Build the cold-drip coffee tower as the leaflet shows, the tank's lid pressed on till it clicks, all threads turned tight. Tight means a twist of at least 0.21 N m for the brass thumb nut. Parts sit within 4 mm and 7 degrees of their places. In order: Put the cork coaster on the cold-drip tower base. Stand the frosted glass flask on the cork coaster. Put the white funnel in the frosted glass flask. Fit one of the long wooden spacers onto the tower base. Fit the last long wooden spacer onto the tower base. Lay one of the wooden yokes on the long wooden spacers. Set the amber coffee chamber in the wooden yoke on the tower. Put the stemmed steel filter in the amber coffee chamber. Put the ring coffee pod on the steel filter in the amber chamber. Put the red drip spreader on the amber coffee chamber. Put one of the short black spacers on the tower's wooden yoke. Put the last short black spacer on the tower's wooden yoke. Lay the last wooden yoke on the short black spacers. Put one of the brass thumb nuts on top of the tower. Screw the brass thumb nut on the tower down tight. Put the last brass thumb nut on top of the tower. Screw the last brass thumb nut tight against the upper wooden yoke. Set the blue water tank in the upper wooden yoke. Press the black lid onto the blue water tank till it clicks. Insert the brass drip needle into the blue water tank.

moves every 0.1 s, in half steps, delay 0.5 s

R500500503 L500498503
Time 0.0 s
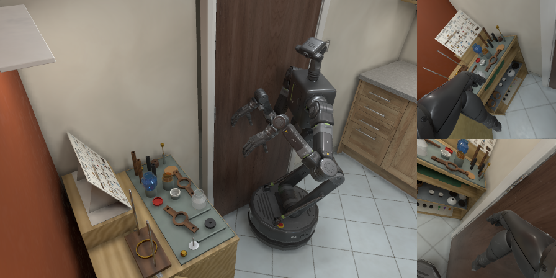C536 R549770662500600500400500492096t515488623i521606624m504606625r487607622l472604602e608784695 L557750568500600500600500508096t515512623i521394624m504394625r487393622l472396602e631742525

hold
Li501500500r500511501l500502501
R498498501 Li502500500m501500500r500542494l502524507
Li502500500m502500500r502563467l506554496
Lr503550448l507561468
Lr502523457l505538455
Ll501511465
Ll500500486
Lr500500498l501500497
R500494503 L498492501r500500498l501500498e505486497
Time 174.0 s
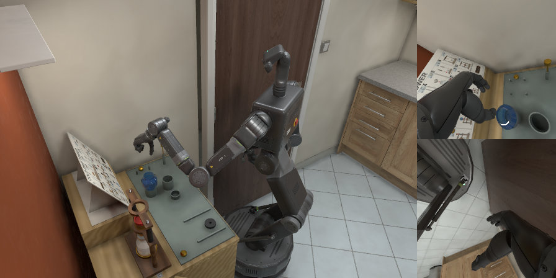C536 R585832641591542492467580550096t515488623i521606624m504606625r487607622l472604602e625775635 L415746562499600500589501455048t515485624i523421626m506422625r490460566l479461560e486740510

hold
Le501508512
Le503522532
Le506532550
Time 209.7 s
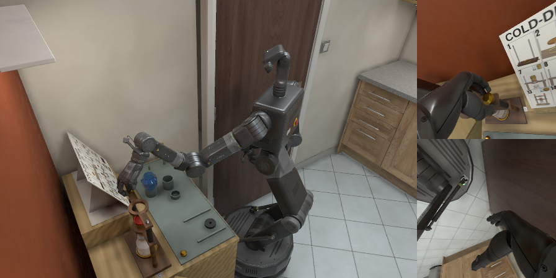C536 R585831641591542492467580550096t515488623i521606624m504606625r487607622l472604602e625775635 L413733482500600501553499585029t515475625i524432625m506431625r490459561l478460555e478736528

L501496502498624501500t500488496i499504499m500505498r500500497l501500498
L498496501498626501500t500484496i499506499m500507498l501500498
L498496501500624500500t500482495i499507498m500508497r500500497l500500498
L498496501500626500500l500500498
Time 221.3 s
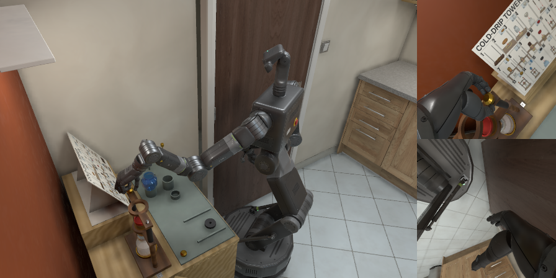C536 R585832641591542492467580550096t515488623i521606624m504606625r487607622l472604602e625774635 L413733482500600500597500523032t515476624i523430625m507430625r490459566l479461560e480737520

Lt502478493i499509497m499508496r500500497l500500498
L501498504500506500500t504469489i498512496m499511495l501500497
L499498506498518501500t503472490i498511496r500500497
L499498506500528500500t504473490i498512496m500512495r500500497l501499497
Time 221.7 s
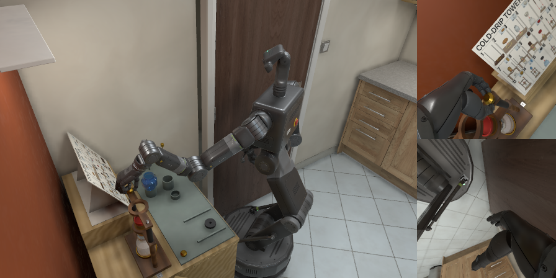C536 R585831641591542492467580550096t515488623i521606624m504606625r487607622l472604602e625774635 L413733482500600500597500523025t515474625i524434626m507434626r490459566l479461560e480737520

L499498508500534500500t504474491
L499496508500536500500t502474491r500500497l500500498
L499496508500538500500t501475491r500499497l500500498
L500498510500538500500t499476492m500510496l500500498
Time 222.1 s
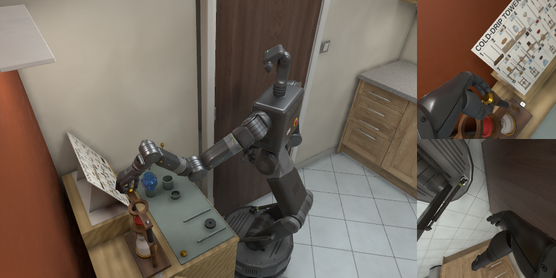C536 R585831641591542492467580550096t515488623i521606624m504606625r487607622l472604602e625774635 L413733482500600500598500520022t514472624i524435625m506435625r490460563l479461557e480737519

L501498509500538500500i499511497r500499497l500499498
L501498509500534500500t496477492m500508497l500499498
Lr500499498
L500498510500510500500t493479493l500499499
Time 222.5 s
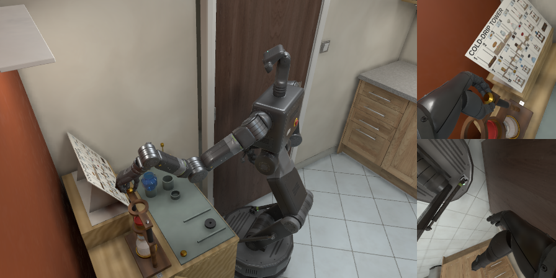C536 R585831641591542492467580550096t515488623i521606624m504606625r487607622l472604602e625774635 L413733482500600500600500499021t518472624i523435625m506436625r490460560l479460555e480735517

L500498510r500499499l500499499
hold
Lt496483494i499509497m501507497
L500496510t497492498i500504499m501503499
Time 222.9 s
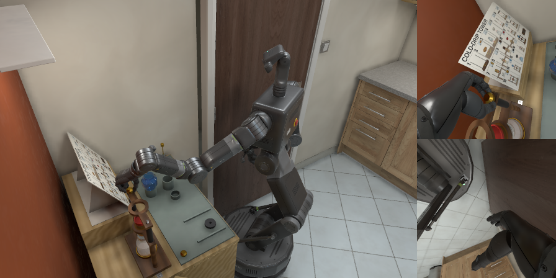C536 R585831641591542492467580550096t515488623i521606624m504606625r487607622l472604602e625774635 L413733481500600500597500477021t520471624i523435625m505436625r490459557l478459552e480733513

Lt500501500i500499500m500499500
Lm500499500
L499496506t500501500i500497500m500499500
L500488503t501501500i500497500m500499500
L500478500
L500464500t499506499i500493500m500494499r500502502l500501501
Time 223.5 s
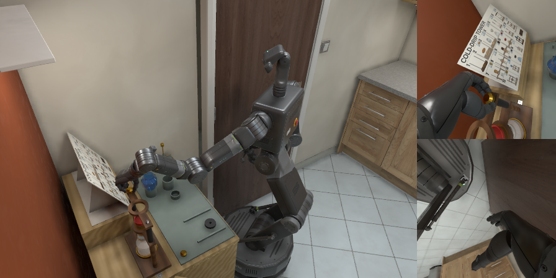C536 R585831641591542492467580550096t515488623i521606624m504606625r487607622l472604602e625774635 L413733482500600499597500475022t519472624i524435625m505436625r490458556l478458551e480732512

L501454502t497511500i500489500m501489500r500502506l501502505
L511458509t497509500i500491500m501490500r500500505l500501504
L523472518r500500504l501502504
L540486525t498501500l501502503e524528478
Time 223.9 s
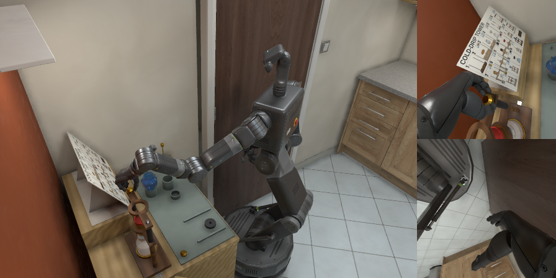C536 R585831641591542492467580550096t515488623i521606624m504606625r487607622l472604602e625774635 L413732483500600500597500474027t519475625i524433625m505433625r490458556l478458551e480732513

L554494535500498500500r500500502l501501503e557546435
L568500540t499500500r500500502e579550411
L582510542502500499500e588548417
L589526535r500500502l500500501e591548435
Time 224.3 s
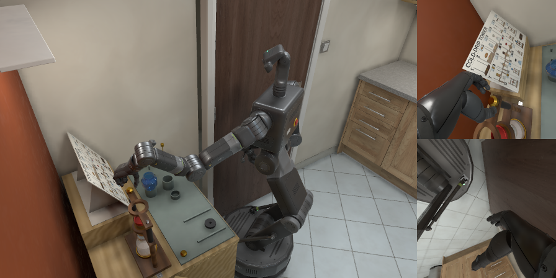C536 R585831641591542492467580550096t515488623i521606624m504606625r487607622l472604602e625774635 L413725483500600500597500474045t517483625i524423625m506424625r490459560l478460555e478728511

L588552513l500500501e600556448
L581576489502498499500r500500502e610560458
L571590469e621556463
L560596457e625542465
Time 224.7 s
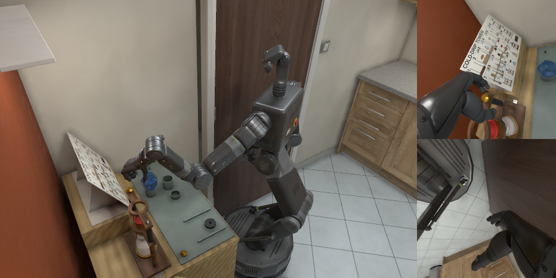C536 R584831641591542492468580550096t515488623i521606624m504606625r487607622l472604602e625775635 L423724488499600499597500475048t515484625i524421625m506422625r490459563l479461558e487735502

L550598450e620532471
L547600445e602532491
L543600443500498500500
L541600444
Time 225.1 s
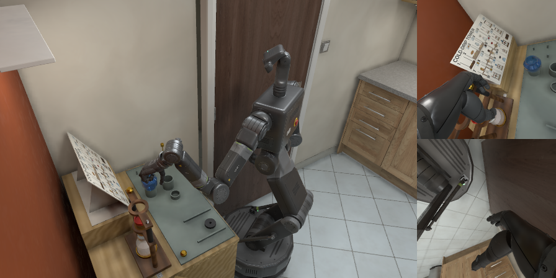C536 R585832641591542492467580550096t515488623i521606624m504606625r487607622l472604602e625774635 L440733491499600500597501475048t515485625i524421625m506422625r491459565l479461559e506746492

L541600444
L541600444
L541600444
L539600448499498498500
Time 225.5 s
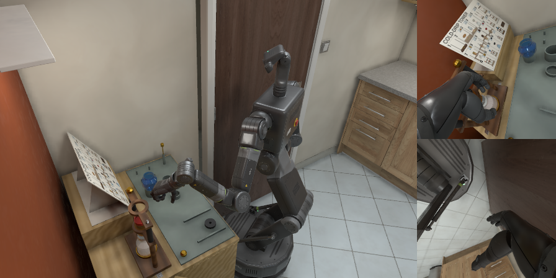C536 R585831641591542492467580550096t515488623i521606624m504606625r487607622l472604602e624774635 L450752482500600500597500476048t515485625i524421625m506422625r491459566l479461559e529754487

L537596452
L531592458
L522572469
L514552482
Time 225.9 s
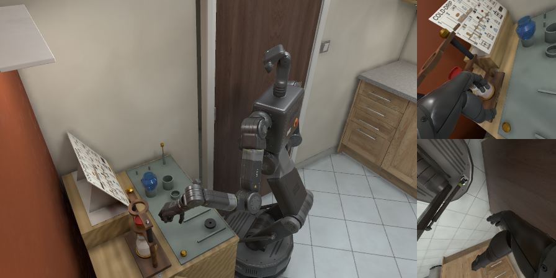C536 R585831641591542492467580550096t515488623i521606624m504606625r487607622l472604602e624774635 L459772470500600500597501477048t515485625i524421625m506422625r491459566l479461559e542760491

L505526494
L502512499
hold
hold
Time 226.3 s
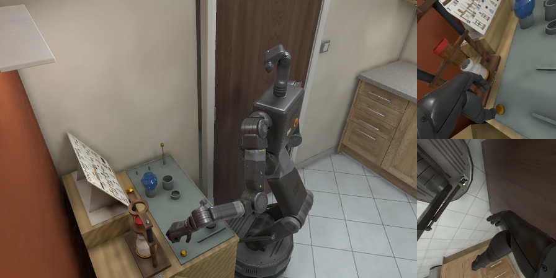C536 R585831641591542492467580550096t515488623i521606624m504606625r487607622l472604602e624774635 L466791460500600501597500478048t515485625i524421625m506422625r491459566l479461559e549762494

hold
hold
L498506504t500499500i500501500m500501500
L498518504
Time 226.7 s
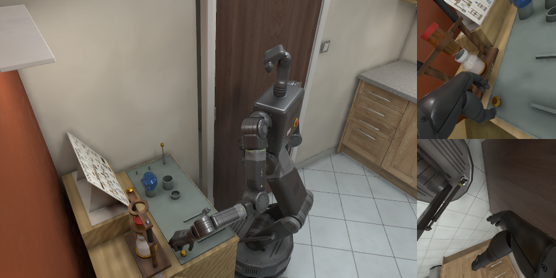C536 R585831641591542492467580550096t515488623i521606624m504606625r487607622l472604602e624774635 L468799457500600500597500478048t515485625i524421625m506422625r491459566l479461559e550763495

L501534504t500493499i500503500m500503499r500500499
L500544503t500498500i500502500m500502500r500501500
L500540503t500497500
L500530503t500492499i500505500m500504500r499500498l500499498
L500514503t500496500m500504500r499500500l500500501e495506511
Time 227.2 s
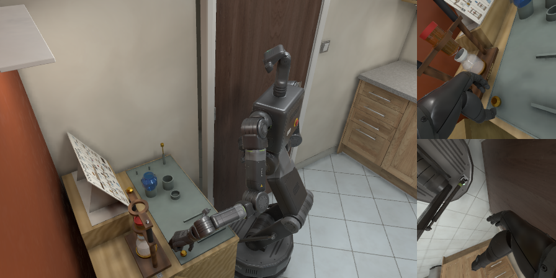C536 R585831641591542492467580550096t515488623i521606624m504606625r487607622l472604602e624774635 L468800457500600500597500478047t515484625i524422625m506422625r491459566l479461559e550763496

L500506503t500497500i500505500m500505500r500500501l500500501
Lt500498500i500505500m500504500
Lt500497500i500505500m500504500
Lt500497500i500505500m500504500
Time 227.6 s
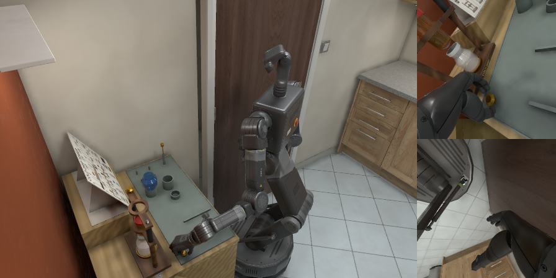C536 R585831641591542492467580550096t515488623i521606624m504606625r487607622l472604602e624774635 L468808457500600500597500478041t515480624i524424625m506425625r491460566l479461559e549764497

Lt500502500i500505500m500504500
Li500505500m500504500
Lt500502500i500499500m500502500
Lt500492499i499502499m500502499r500500499l500500499
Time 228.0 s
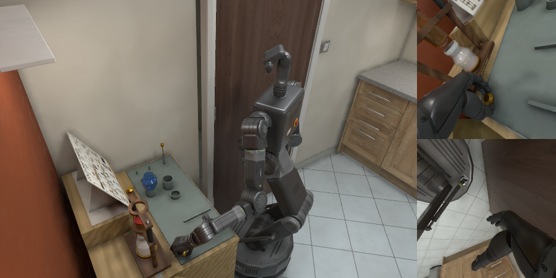C536 R585831641591542492467580550096t515488623i521606624m504606625r487607622l472604602e624774635 L468809457500600500597500478030t515475624i524431625m506431625r490460566l478461560e549765499

Lt501487497i499504498m500503498r500500497l501500497
Lt501490498m500502499
Lt501491498i500505499m500504498r500500497l501499497
L500490503500498500500t500489498i499506499m500506498r500500497l501499497
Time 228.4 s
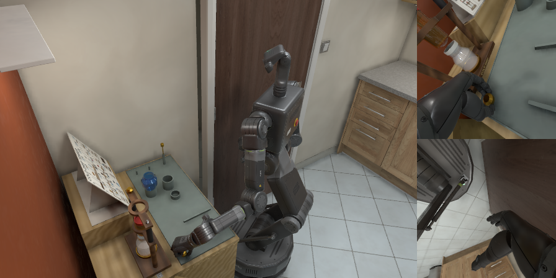C536 R585831641591542492467580550096t515488623i521606624m504606625r487607622l472604602e624774635 L468809457500600500597500478027t515477624i524436626m506435625r490460566l478461560e549765499

L500480503500496500500i499507499r500500497
L498470501500488500500t501488497i499507498m500506498r500500497l500500498
L498464501500480500500t501487497i499508498m500507498r500500497l500500498
L494454499500470500500t501485497l500500498
